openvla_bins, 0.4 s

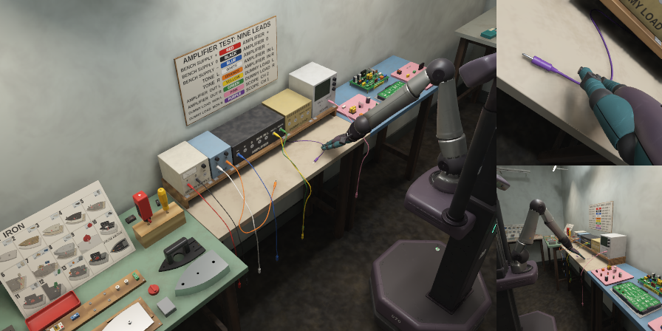R 413 -38 2010, 13 80 59, -65 -38 66, 27, tips 55 104 75, 26 140 101, 6 150 106, -17 143 100, -40 123 85. Base. Camera 2113, -6 -76 -65

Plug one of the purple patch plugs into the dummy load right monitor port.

158 128 121 122 131 124 76 128 128 128 128 128 128 127 129 126 128 128 128 128 128 128 128 128 128
